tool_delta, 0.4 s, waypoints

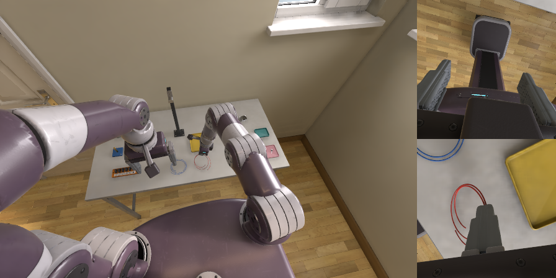R -41 916 514, -20 98 4, 8 -3 100, 0. L -156 482 233, 0 100 0, 97 0 25, 94. Camera 1794, 0 83 56, 100 0 0

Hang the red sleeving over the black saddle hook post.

R564513351492524500500 L500500500500500500500
